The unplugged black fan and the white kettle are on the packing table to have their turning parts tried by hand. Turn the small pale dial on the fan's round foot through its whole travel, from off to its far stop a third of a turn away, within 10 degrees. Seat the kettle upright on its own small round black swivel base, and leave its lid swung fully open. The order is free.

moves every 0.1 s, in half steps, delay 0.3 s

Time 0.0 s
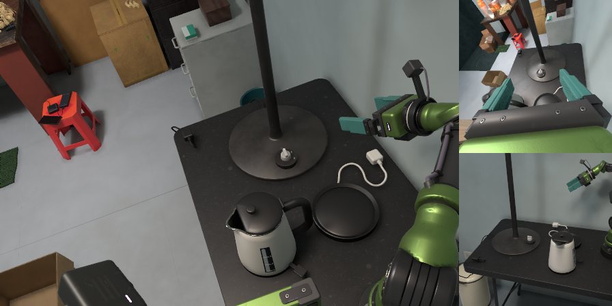C548 R542658412446550567582513556094e536626306

hold
R497502503501498496500
R492502509504494487500
R484506518506488476500
R477512525509482467500
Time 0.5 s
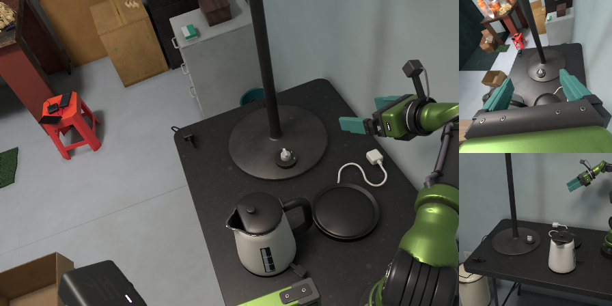C548 R542658412446550567582513556094e536626305

R471518528510478460500
R471522528511476456500
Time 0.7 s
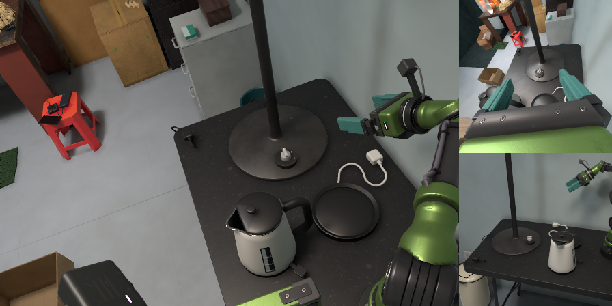C548 R541658414447553567581507559094e536626306

R473524529511474456500
R471528528510472457500
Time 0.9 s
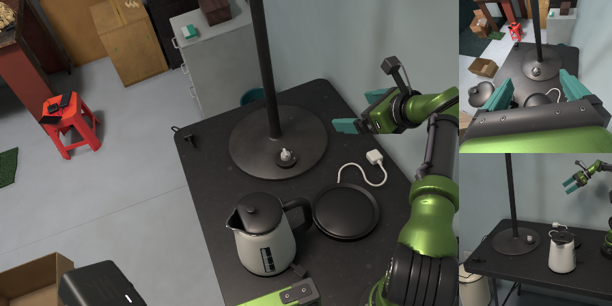C548 R538660417450558564576494565094e537625307

R471530528510470457500
R473532527508468459500
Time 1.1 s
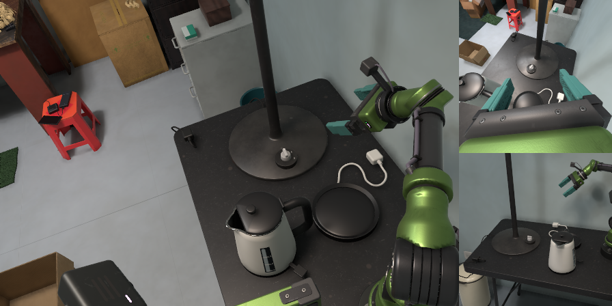C548 R535662420454564562567478571094e538624309

R473534527508466461500
R476536526508466461500
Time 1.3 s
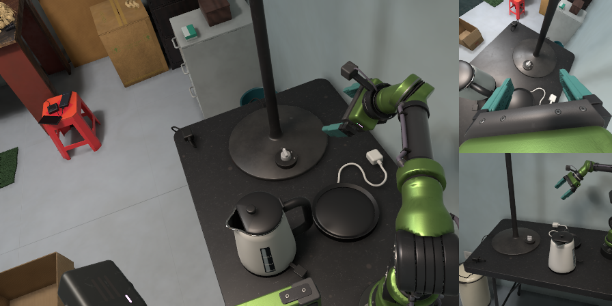C548 R532666423459569560554466577094e540623312

R474538525508464461500
R474536525507462463500
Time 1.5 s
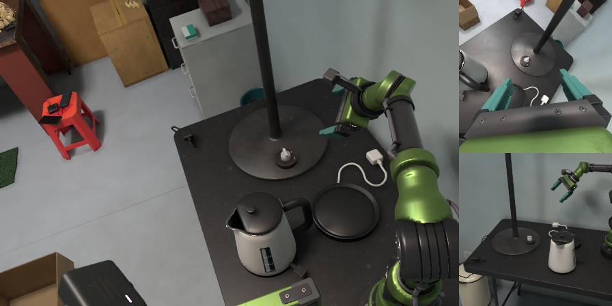C548 R529669426462573556537456582094e542622316

R475538524504462463500
R475540524504462466500
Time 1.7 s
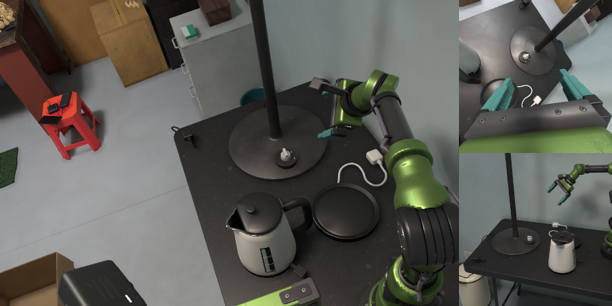C548 R526673429466577554518449584094e543621320

R478540524504460466500
R477540522504460466500
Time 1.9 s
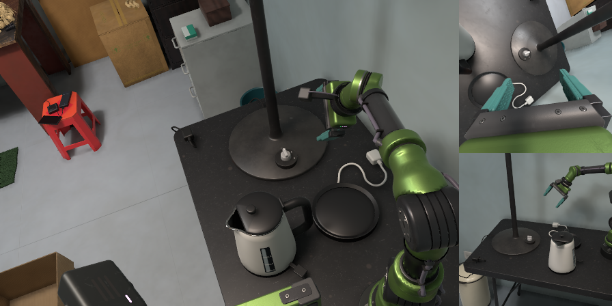C548 R523678432470581551498446584094e545620325

R477540522504458469500
R477542522503458470460
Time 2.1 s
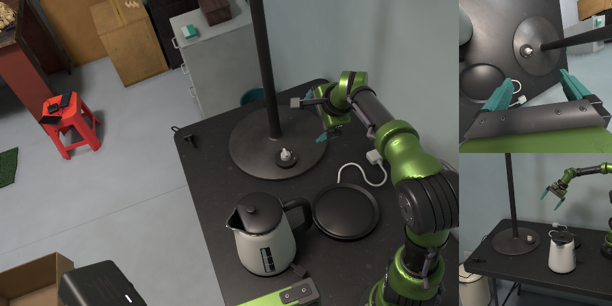C548 R521682435473584548478447582094e547619330

R477544522502456472460
R478542524502456472460
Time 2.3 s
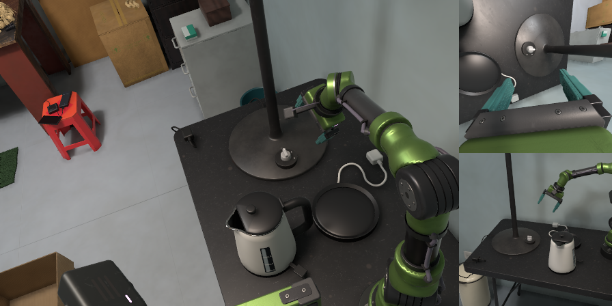C548 R518687437477586545459450576094e549619336

R478544521503454473500
R478544521502454474500
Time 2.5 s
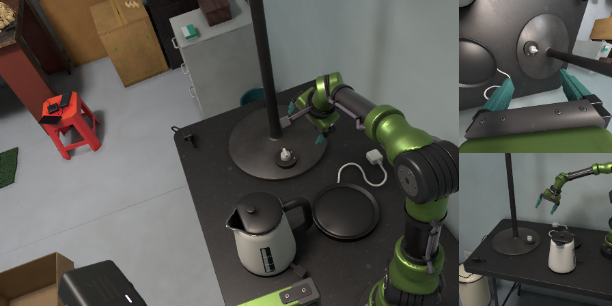C548 R515691440480588542441455567094e550620343

R480544522500454476460
R481546521500454476460
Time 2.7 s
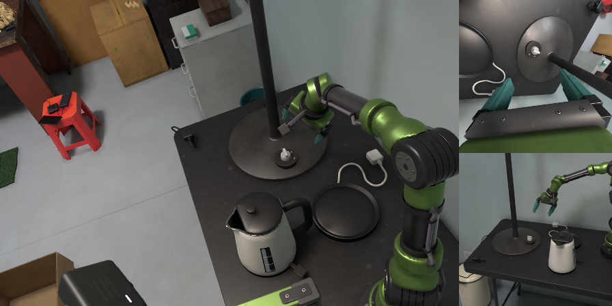C548 R513696442483590539426462555087e551621350

R480548519501452479473
R481548521501452479500e504526555
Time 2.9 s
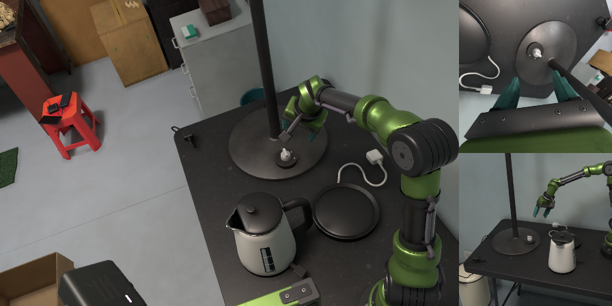C548 R510701445485592537414470540058e552622356

R482548519502452480500
R482548519501450482500
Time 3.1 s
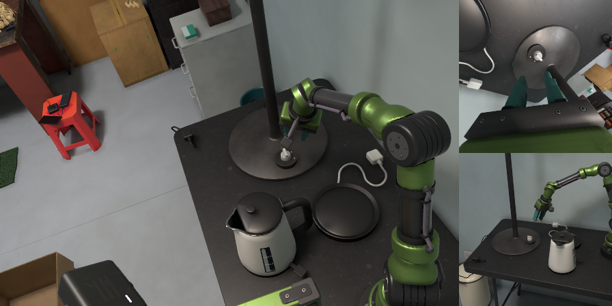C548 R508706447487593534405478523029e552625363

R481552521499458486500
R484560520498470490500
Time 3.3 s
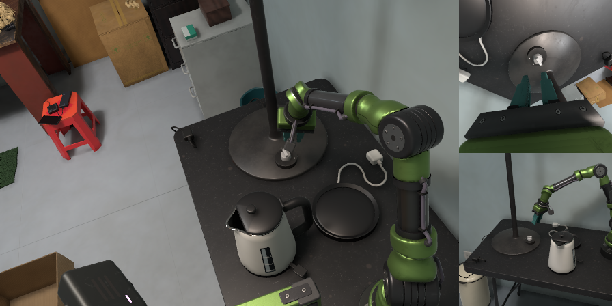C548 R506712449488594532401486505024e552628369

R487558518497484494500
R491546513497494497500
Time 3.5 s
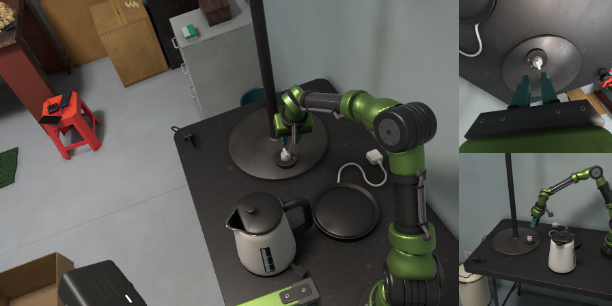C548 R504717452489595530401493486024e552631375

R496526507
R497508503
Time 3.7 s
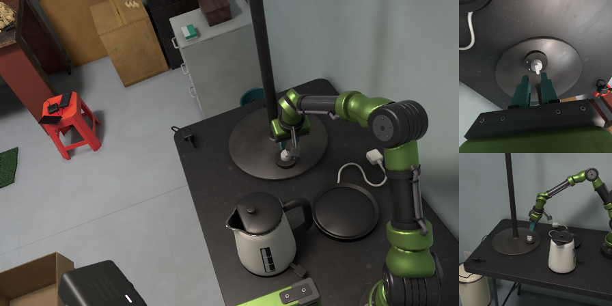C548 R502724454489595528403495477024e551635380

hold
hold
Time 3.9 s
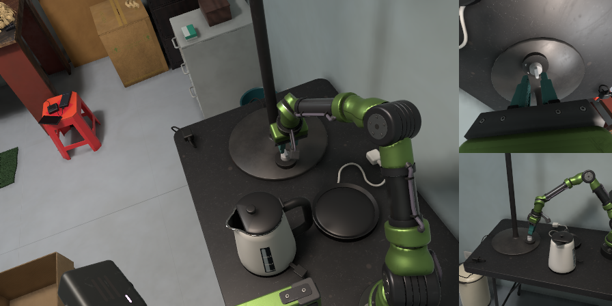C548 R502729455489596526403496476024e550638384

R500502500
R499508504
R497516506
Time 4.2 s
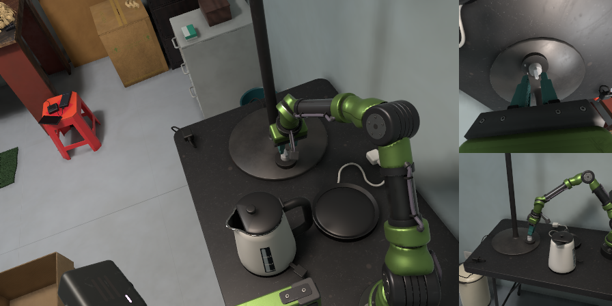C548 R501729455489596527403496476024e549638385

R496524507
R495528509499500501497
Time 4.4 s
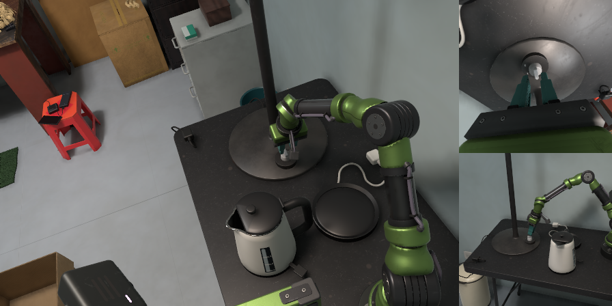C548 R501730455489596527403496476024e549638385

R496524507
R497516506
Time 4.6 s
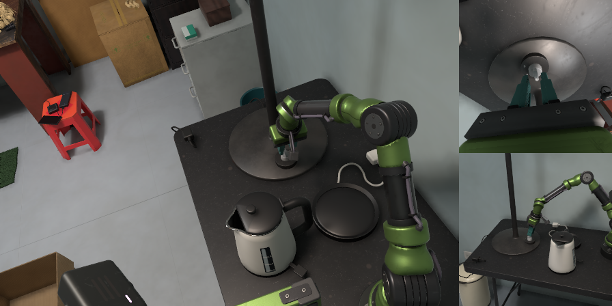C548 R501732456489596527403496476024e549639386

R499508501501500499497
R500502500
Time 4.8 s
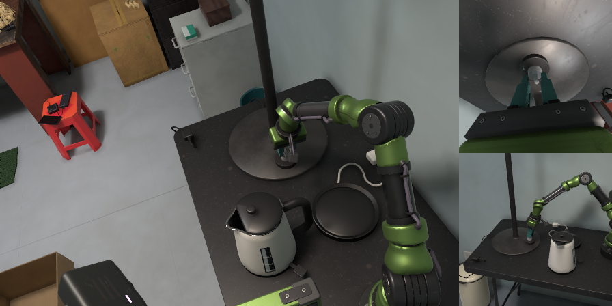C548 R501735457489596526403495476024e548641388

R500500500500500500497
hold
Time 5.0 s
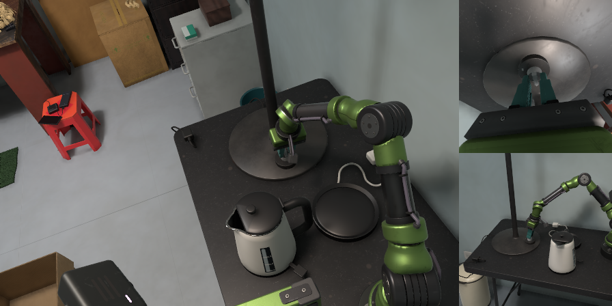C548 R500736458489596526403495476018e548642389

R500500500500500500497
hold
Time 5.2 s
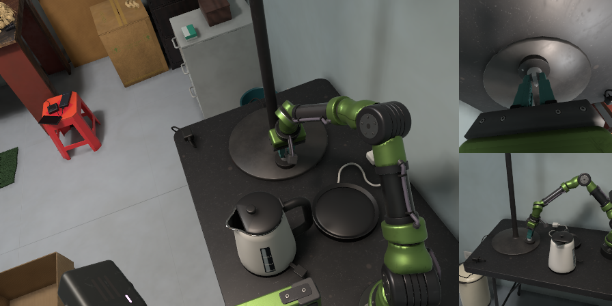C548 R500736458489596526403496476015e547642389

R500500500500500500497
hold
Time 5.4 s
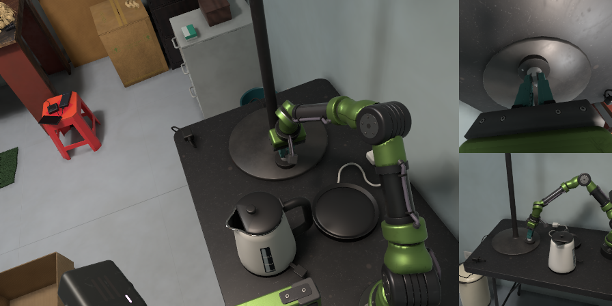C548 R500737458489596526403496476012e548643389

R500500500500500500497
hold
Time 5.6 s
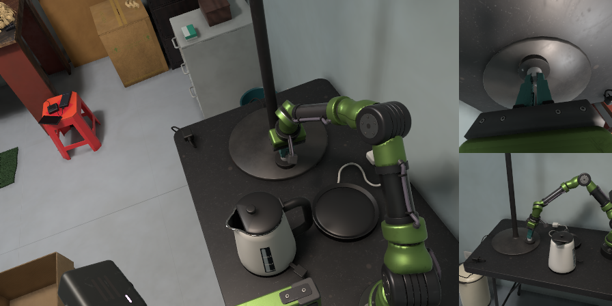C548 R500737458489596526403496476009e547643389

hold
R500500500500502503500
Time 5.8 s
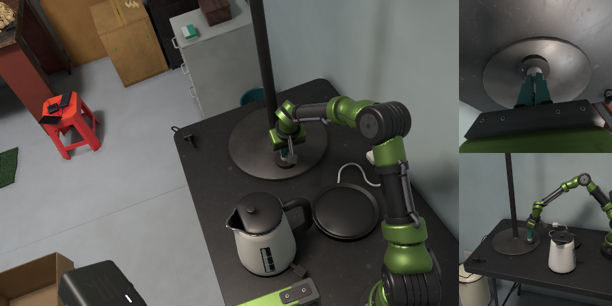C548 R500737458489596526403496476009e547642389

R500500500499522507500
R500500500493546513500
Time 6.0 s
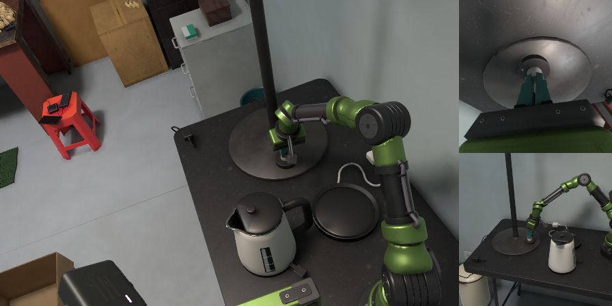C548 R500737458490596526403496477009e547642389

R500500500491570522500e494498497
R500500500490588526507e491496495
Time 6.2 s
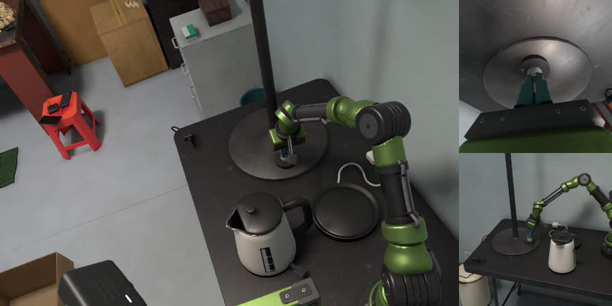C548 R500737458489596527402495480009e547642389

R500500500490594529500e486494492
R500500500490596529500e487494491
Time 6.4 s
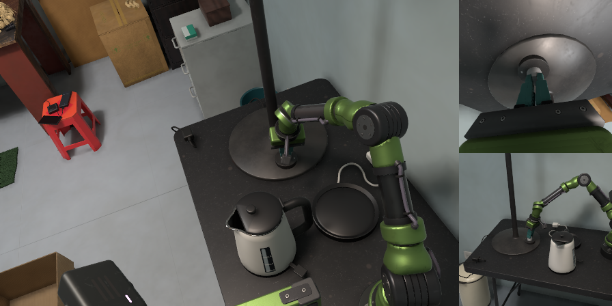C548 R500737458490596526401489502010e546642389

R500498500490598529500
R499498499490598529507
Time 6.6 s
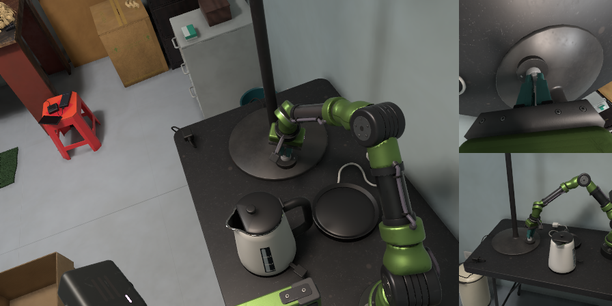C548 R500737458491596526409481536011e544642388

R497498500491596530500
R497498500491594527500
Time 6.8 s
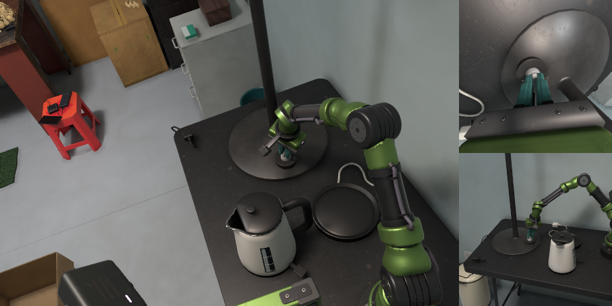C548 R500737458490596526431475567011e542641387

R499500501491586524500
R499500501492572520500
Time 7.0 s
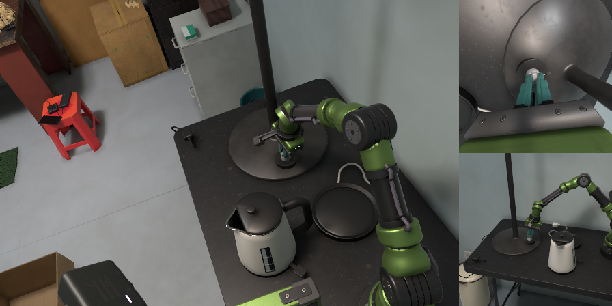C548 R501737458490596526463472589011e540640386

R499502501495552514500
R497502503498534509500
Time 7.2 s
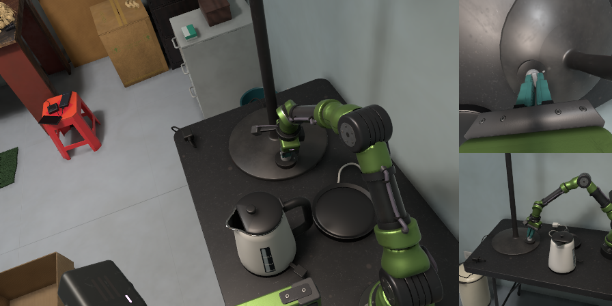C548 R501736457489596526499474597011e538640385

R497502503500518506500
hold
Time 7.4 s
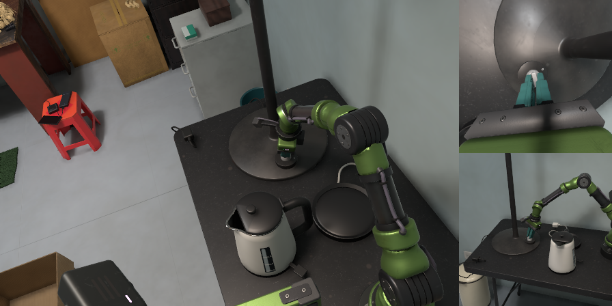C548 R501736457489596526525478594010e536639384

hold
R500500500500500500500
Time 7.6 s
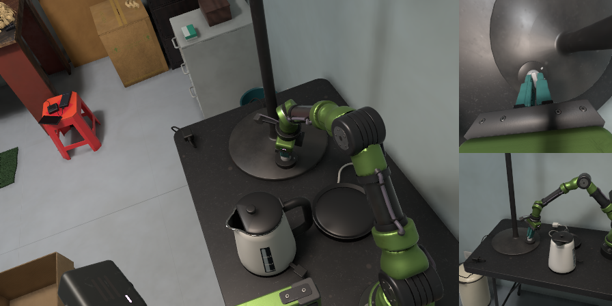C548 R501736457489596526535479591011e535639383

hold
hold
hold
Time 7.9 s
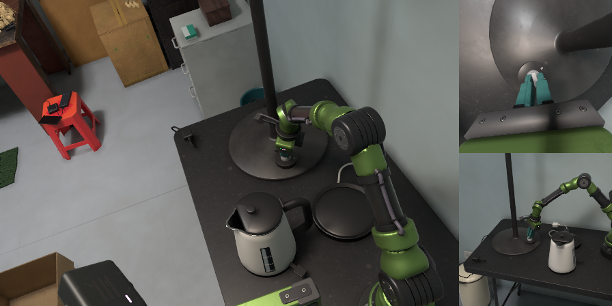C548 R501736457489596526536479591011e535639383

R500500500500502500515
hold
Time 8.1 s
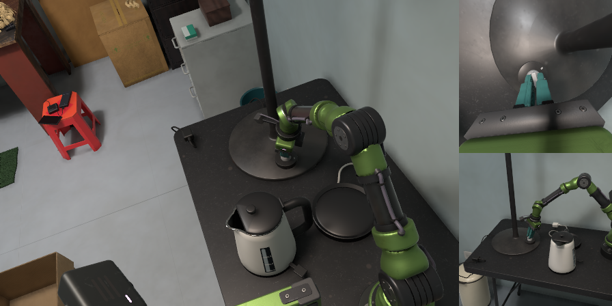C548 R501736457489596526535479591011e535639383

hold
hold
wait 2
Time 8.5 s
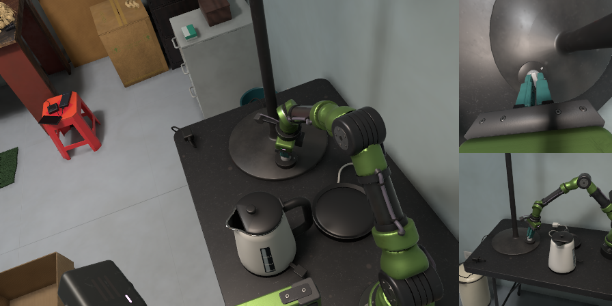C548 R501736457489596526535479591011e535639383

hold
R501488496501500501500
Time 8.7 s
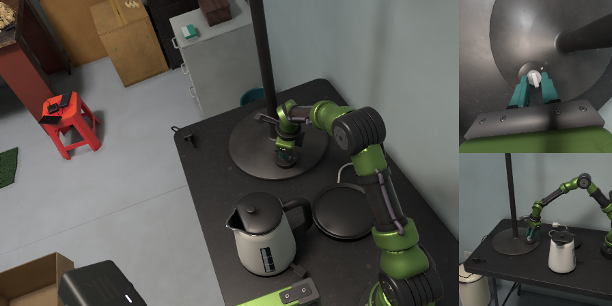C548 R500736457489596526536479591026e535639383

R504470487506500503500
R509446473507492501500
R512428457508482500534
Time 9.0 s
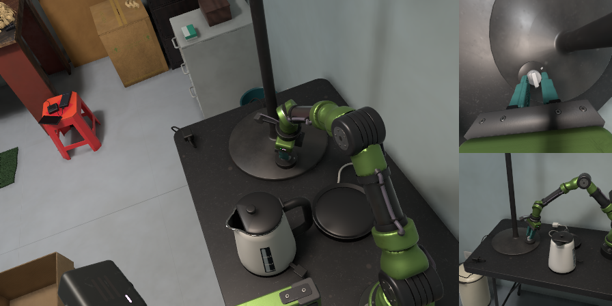C548 R500736457489596526536479591026e535639383

R513418444507476498500
R513416433503472497500
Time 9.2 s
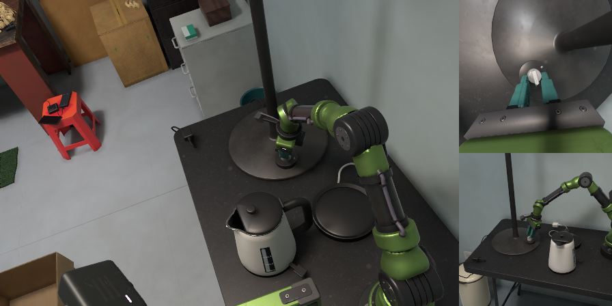C548 R501733456488595528536478591026e536637380

R512420424499470499500
R514426417496468499500
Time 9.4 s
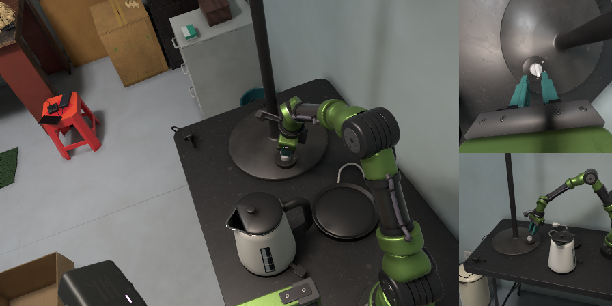C548 R502725451486594531530475592026e539631373

R512434410493468499500
R510440403487468499500
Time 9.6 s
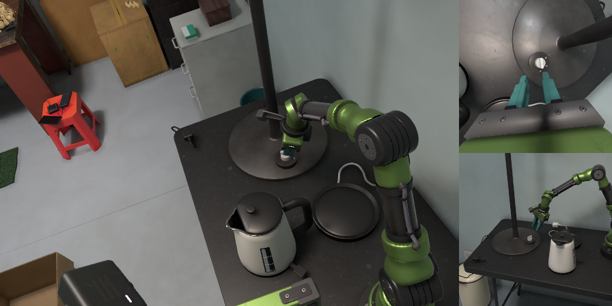C548 R504716444484594531520473594037e543626364

R508450396482468502500
R505460391479466505500
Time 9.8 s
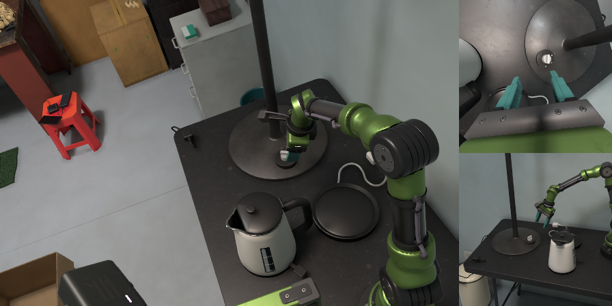C548 R505707435481594528509473596060e546622354

R503478391476466505500
R500496394475470507500
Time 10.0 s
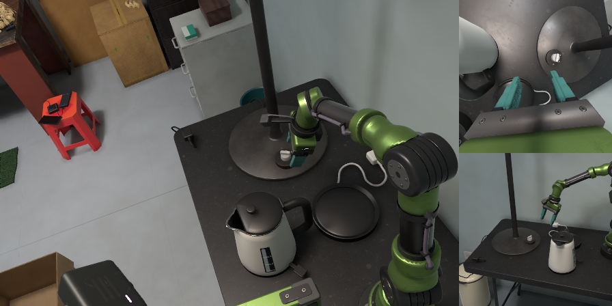C548 R506700425478595522497477597060e548620345

R498510417476480508500
R498516446479490505500
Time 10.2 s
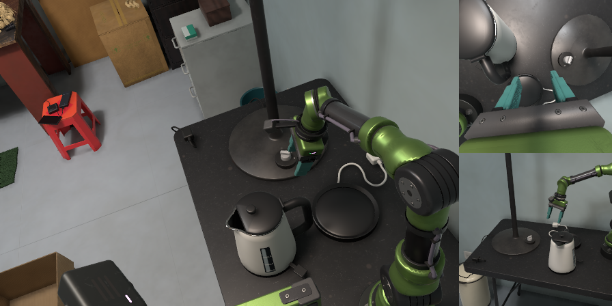C548 R507696413474596512485484597060e549619336

R497512470487496502500
R500506489494498500500
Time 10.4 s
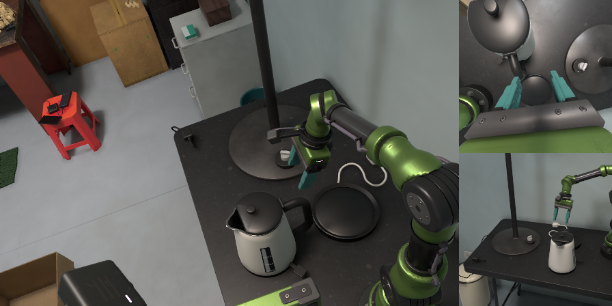C548 R507695401471596501474491596060e550619331

hold
hold
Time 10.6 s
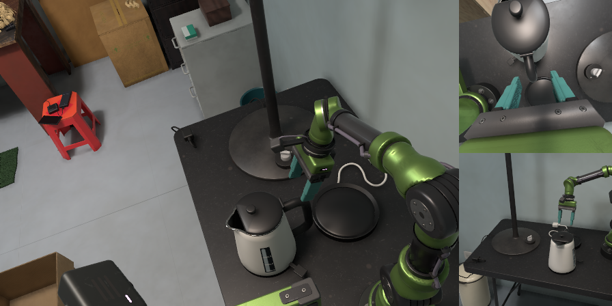C548 R507697395469595492470498595060e550619330

R496512499
R490528496
